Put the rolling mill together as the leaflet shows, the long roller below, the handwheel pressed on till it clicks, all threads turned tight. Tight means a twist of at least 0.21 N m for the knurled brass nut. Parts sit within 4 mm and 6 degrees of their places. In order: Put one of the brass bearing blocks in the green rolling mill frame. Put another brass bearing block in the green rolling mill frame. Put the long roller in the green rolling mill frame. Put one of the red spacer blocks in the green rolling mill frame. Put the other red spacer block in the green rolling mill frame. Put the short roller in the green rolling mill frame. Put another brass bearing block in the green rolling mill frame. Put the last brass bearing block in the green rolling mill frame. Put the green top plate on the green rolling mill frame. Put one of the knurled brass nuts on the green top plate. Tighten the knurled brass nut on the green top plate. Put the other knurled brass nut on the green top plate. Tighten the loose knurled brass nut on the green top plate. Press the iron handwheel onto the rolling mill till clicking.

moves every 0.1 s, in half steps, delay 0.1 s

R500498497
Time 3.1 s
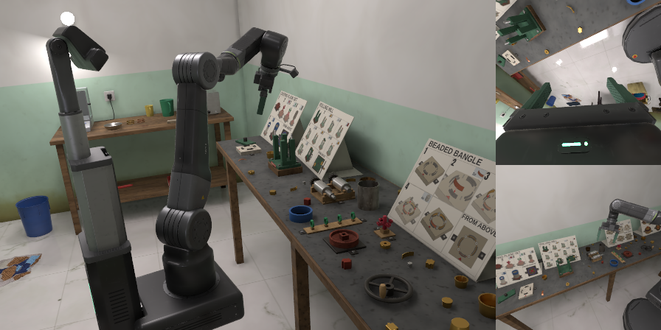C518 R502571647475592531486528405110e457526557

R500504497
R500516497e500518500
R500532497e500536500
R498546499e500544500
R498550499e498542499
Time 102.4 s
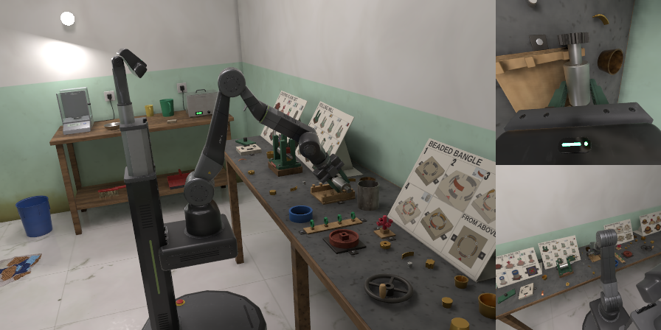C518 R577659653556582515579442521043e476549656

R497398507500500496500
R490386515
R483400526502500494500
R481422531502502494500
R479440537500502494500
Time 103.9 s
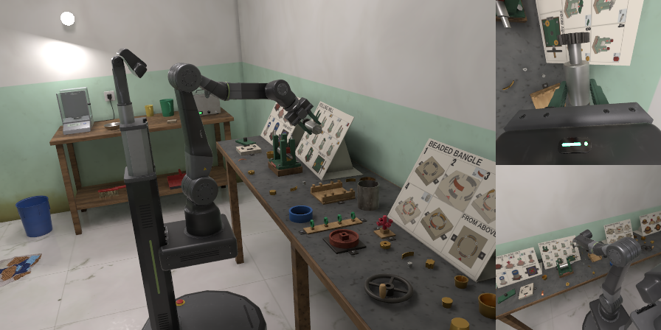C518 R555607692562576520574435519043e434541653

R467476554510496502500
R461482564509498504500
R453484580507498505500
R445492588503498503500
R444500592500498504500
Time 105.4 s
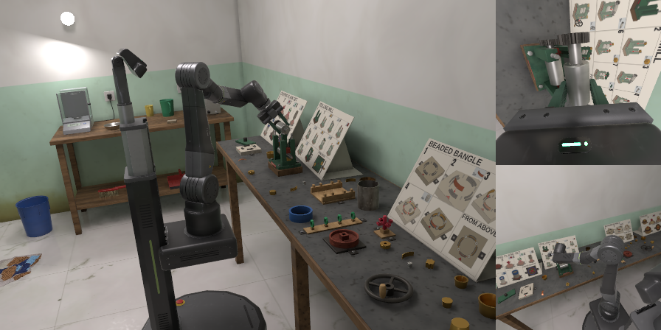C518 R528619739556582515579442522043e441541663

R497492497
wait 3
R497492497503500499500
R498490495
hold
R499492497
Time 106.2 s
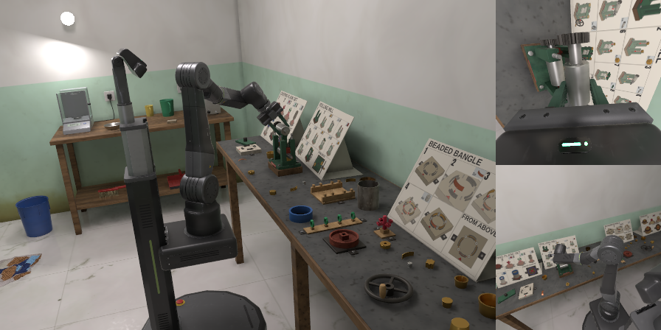C518 R528619738556582515579442522043e441541662

hold
hold
R497510497
R497526497
R497532497
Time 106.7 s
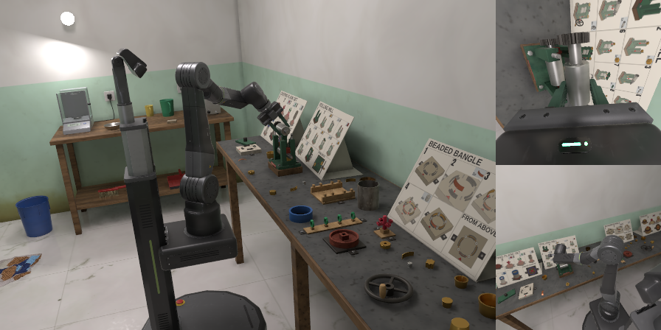C518 R528620738556581515578442522043e441541663

R497526497
R497524497
R497524497503502499500
R496526499
R496524499
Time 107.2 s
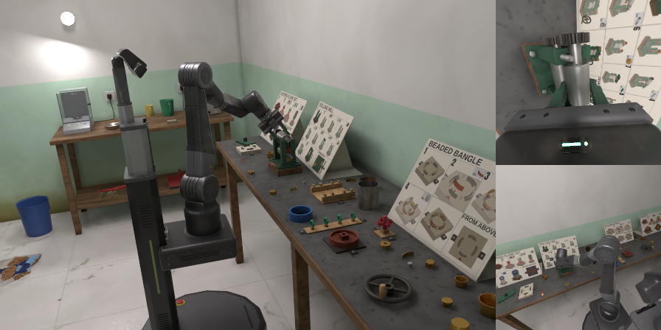C518 R528630738556581515579442521043e443542666

R497518497
R497512497
hold
hold
hold
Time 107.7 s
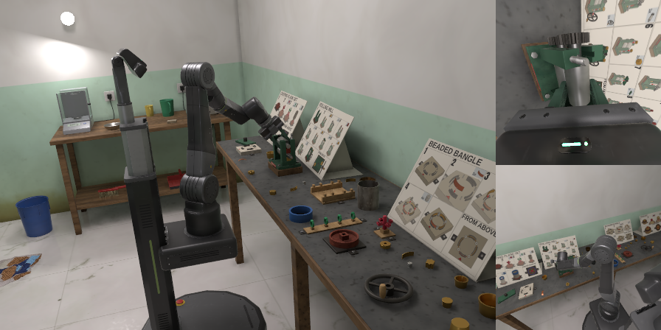C518 R528636738556581515579442521043e445542669

R499500497500498500514
hold
R499500497500500500500
hold
hold
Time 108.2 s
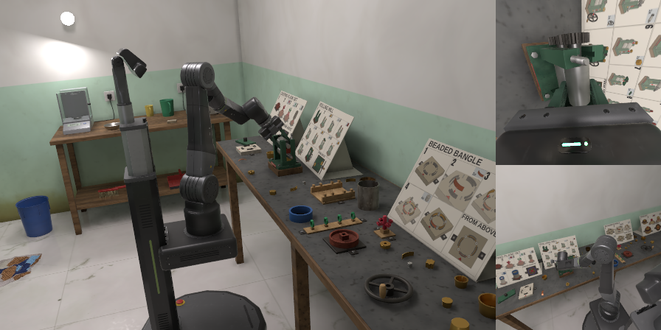C518 R528636738556581515578442521049e445542669

hold
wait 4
R500500500
hold
hold
hold
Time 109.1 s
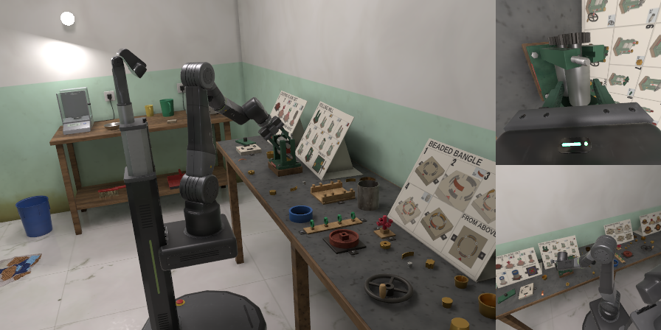C518 R528636738556581515578442521057e445542669

R481472493
R460442488
R445420482
R441416480500502500475
R450430475505508504500
R461454469507514509500
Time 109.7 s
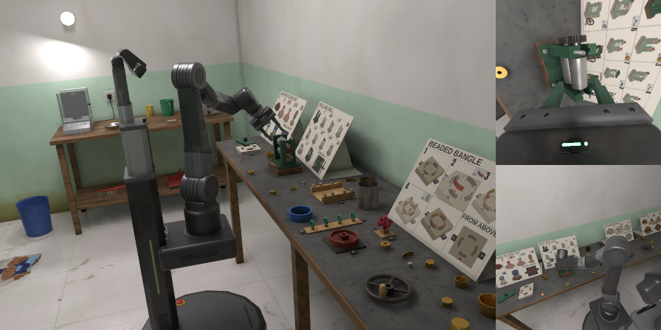C518 R516619735557581515579441520057e435541653

R478484463512522513500
R490506459516528515500
R496518455515532517500
R496520455515534517500
R498520456515534517500
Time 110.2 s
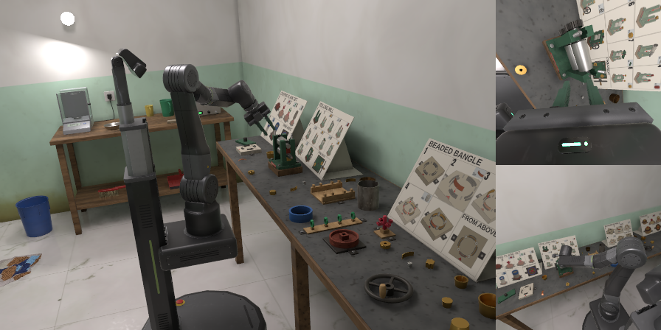C518 R512617726550585513586450497032e432541646

R498520456513534516500
R496520455513534516500
R496520455513534516500
R498520456511534515500
R498520456511534515500
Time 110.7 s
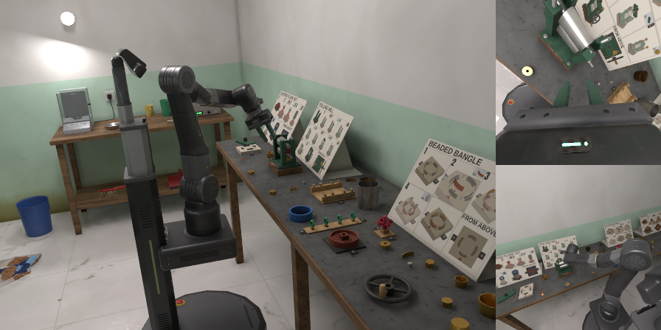C518 R511624713540591511586467460032e428541643

R496520455511536515500
R496520455509536515500
R498520458507536514500
R498520458507536514500
R496520455507536514500
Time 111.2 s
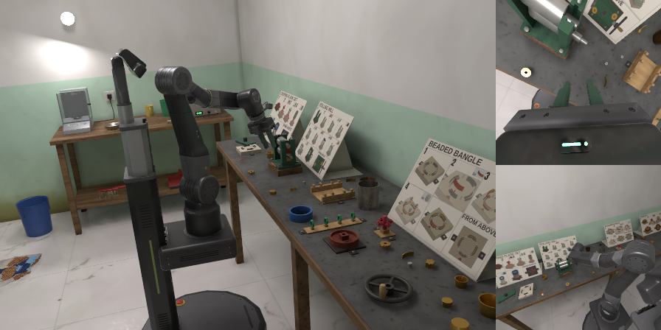C518 R510629703531595508573481434032e426542642

R496520455507536514500
R498520456506536513500
R498518458505538515500
R498518458503538514500
R498520456504538512500
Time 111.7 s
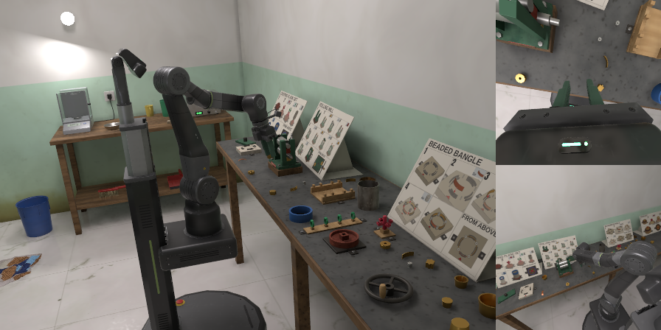C518 R509634690520598505545496411032e424542644

R496520455504538512500
R496520455501538513500
R496520457501536513500
R498520458499536513500
R498520456499538513500
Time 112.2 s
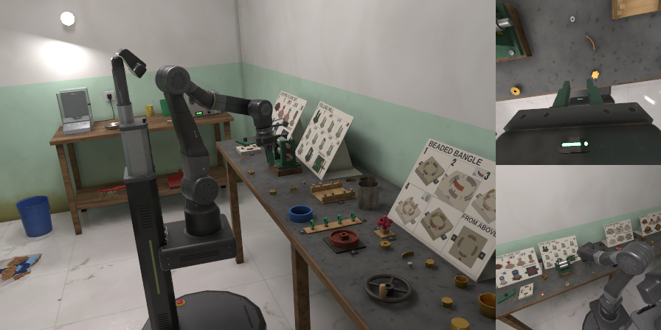C518 R509639679510599503516501401032e425541647

R498524458497538512500
R496538462498534510500
R498552467499528508500
R499560480499518504500
R499560491
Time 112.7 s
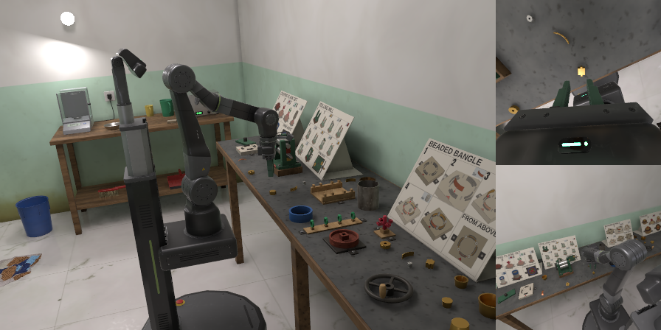C518 R508650668500600500482500402032e433541653

R499538497
R500512500500500500500
hold
hold
hold
hold
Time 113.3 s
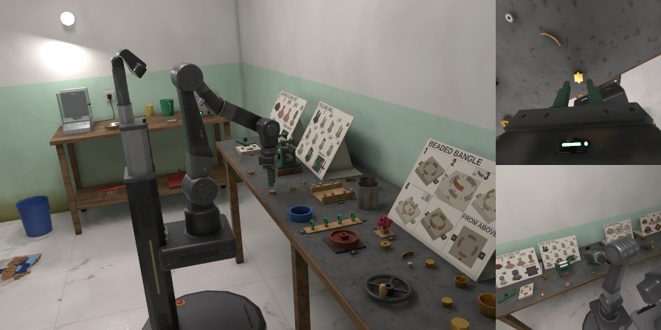C518 R508656668500600500480500402032e437541654

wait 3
R502518501
R503532499
R503532499499498502500
R500522500
R500518500500500500500
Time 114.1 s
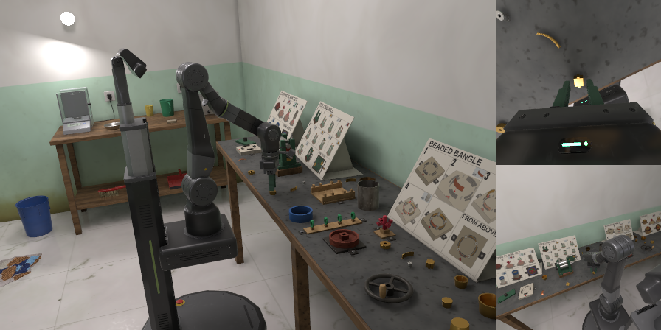C518 R508663668499600499481499402032e442541657

R500514500
R500508500
hold
hold
R500500500500500500468
hold
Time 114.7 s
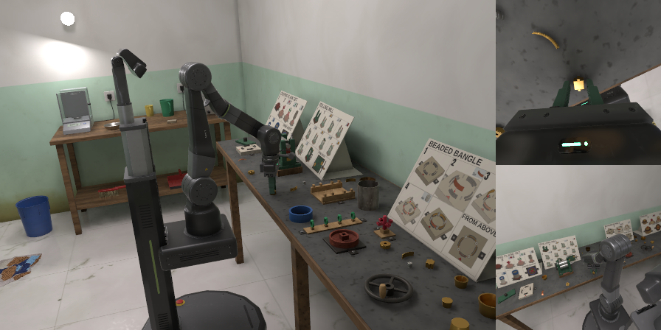C518 R508665668499600500481499402032e444541657

hold
hold
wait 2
R498468499
R500434500
R502406505501498496500
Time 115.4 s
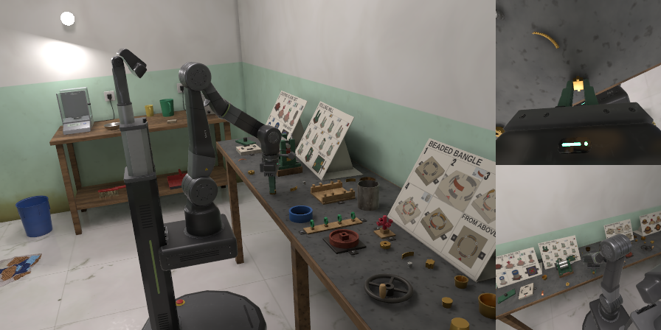C518 R508660668500600500481500402019e438541655

R509398515503498493500
R517404528507498488500
R522420537509496482500
R523444539510496480500
R521460539510496480500
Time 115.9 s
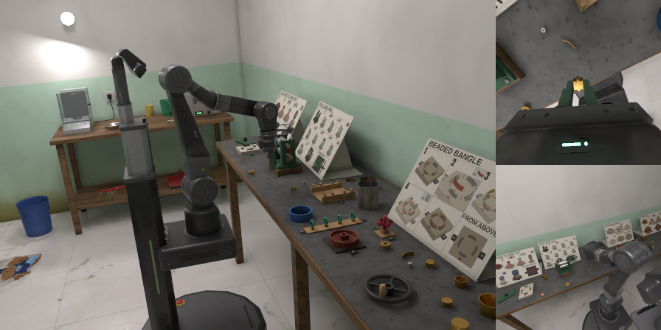C518 R511638673509600504483505402019e425541649

R527462545513494479500
R532454558515492474500
R537446569515492469500
R538440576515492467500
R541436586517492468500
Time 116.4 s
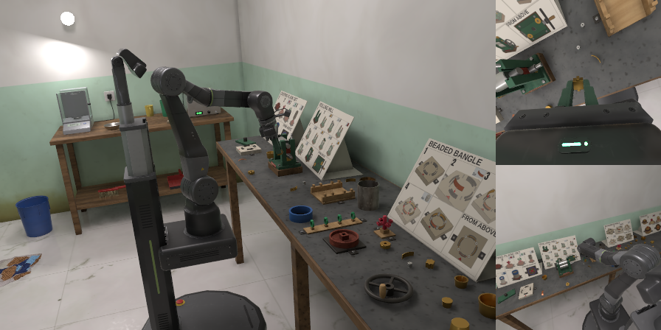C518 R520624689533593517493520402019e421542643

R541436590517490468500
R538438593516488470500
R533442593512488475500
R527452588509488482500
R521464577506488490500
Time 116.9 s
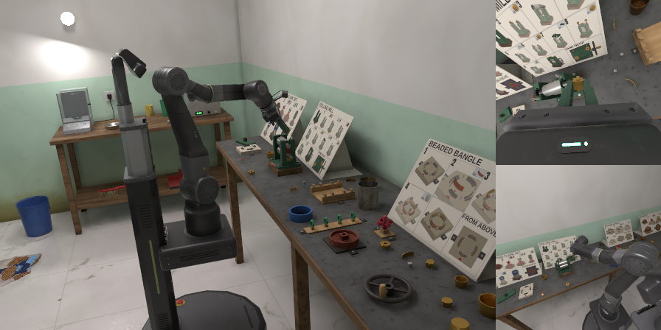C518 R529610711551580531507532406019e424542643

R512474565504490495500
R507480563500490500500
R501488572492488510500
R496496578484486519500
R490506572478486523500
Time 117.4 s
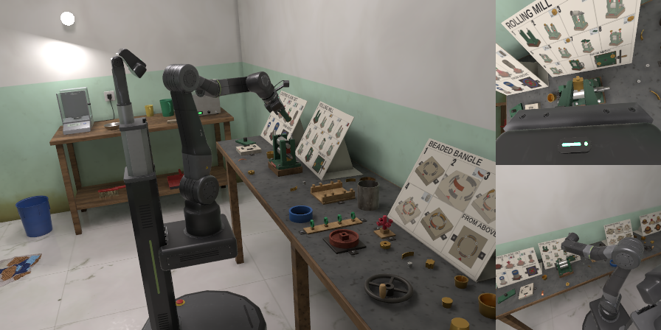C518 R532603732547581536518531407019e437541655

R485512559477488525500
R481516546476490527500
R481518537474492528500
R481518531474492528500
R478518528476492527500
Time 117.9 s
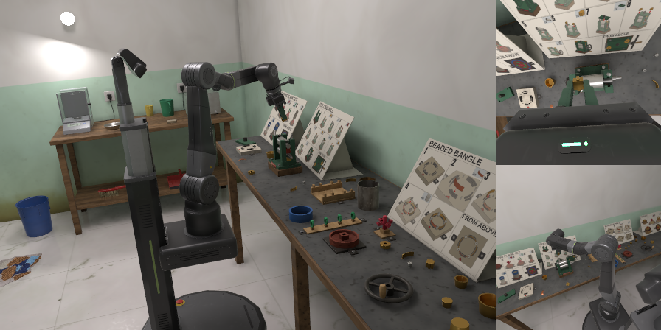C518 R528607746523596518521514403019e450543673

R479520524476494527500
R482524519478494523500
R486534514484494519500
R489540506491496511500
R495526502496500505500
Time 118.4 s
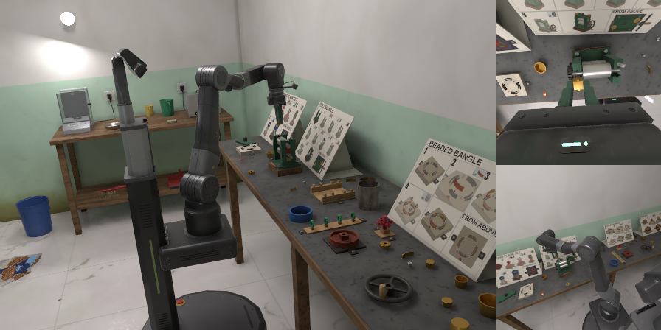C518 R524614752501600501526500403019e458548686

R496508499499500502500
hold
hold
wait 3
R500496496
hold
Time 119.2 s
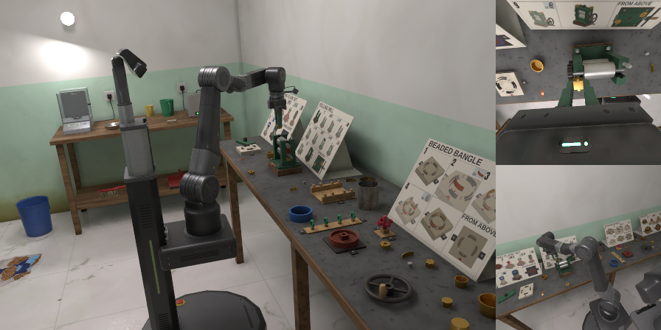C518 R523617752500600500526500403019e458548687

hold
hold
R499520497
R499540497
R499538497
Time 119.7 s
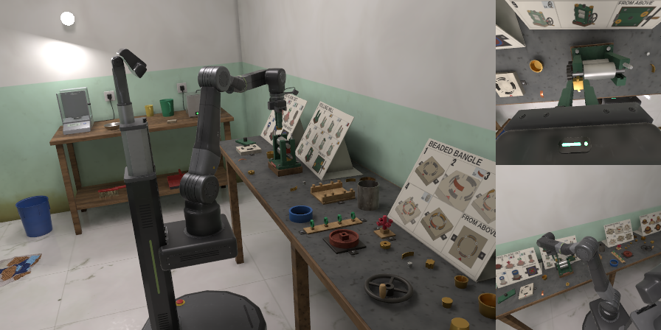C518 R523621752500600500526500403019e459549687

R499524497
R499518497
R499518497
R499516497
R499514497
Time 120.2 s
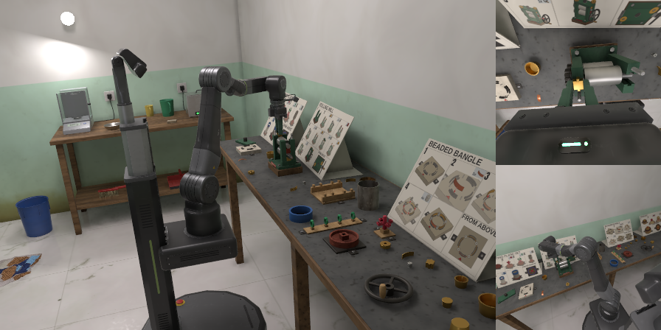C518 R523627752500600500526500403019e459549688

R499508497
R499502497
hold
hold
R499498497500500500510
hold
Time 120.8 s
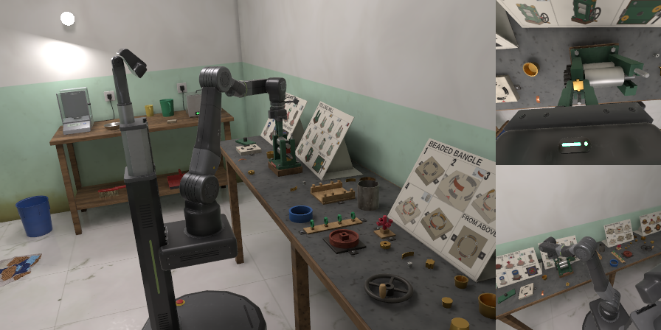C518 R523628752500600500526500403019e459549688

hold
hold
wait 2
R499470497
R498440499503500499500
R500428500509500493500
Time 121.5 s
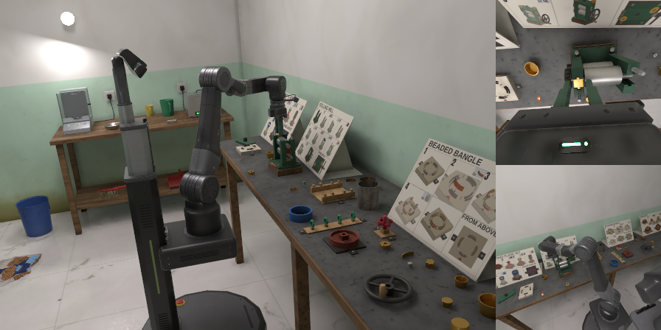C518 R523623752500600500526500403029e459548687

R502434501516500487500
R504452501521500480500
R505472504525502476500
R505486504527500476500
R505490504526500478500
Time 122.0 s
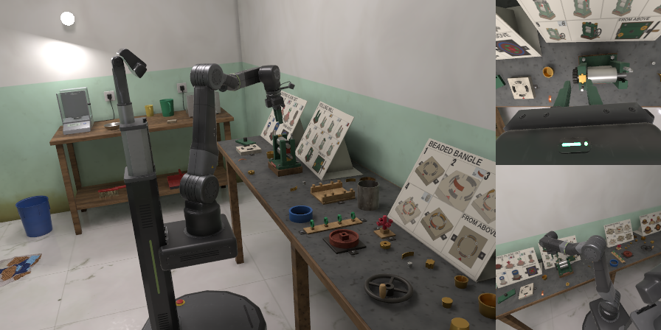C518 R524612753517597519527514405029e451544676

R505492504523500479500
R504496501518500483500
R502498501510500491500
hold
hold
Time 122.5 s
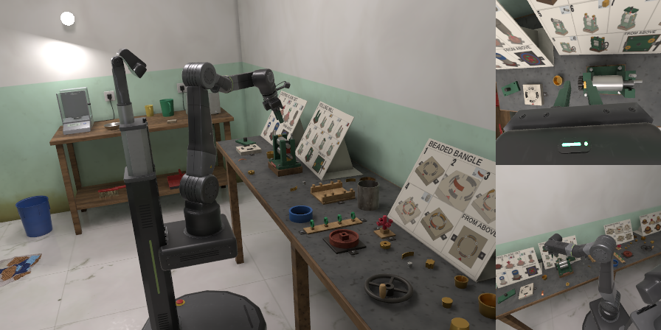C518 R525611754528591532529523407029e446542670

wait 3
B500495501
B500485502
B499473504
B499463506
B499454508
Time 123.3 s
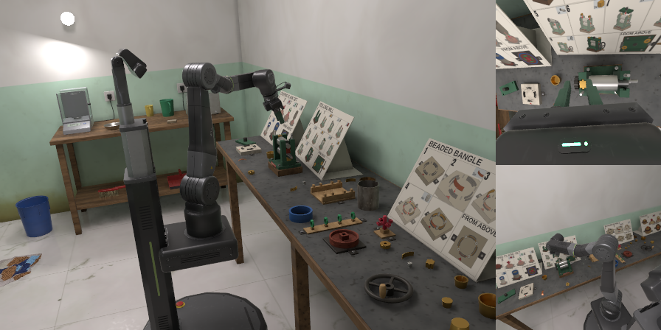C518 R526611750528591531530523407029e447542664

B499447509
B499440510
R499498497 B499435511
B499433511
B499432511
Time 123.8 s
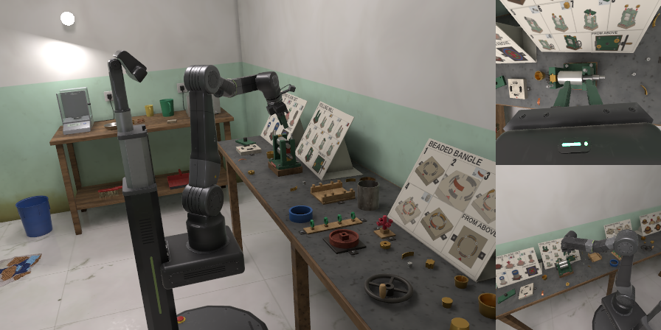C518 R528611724527591532533523408029e453542637

B499432511
B499435511
B499440510
B500446509
B500453508
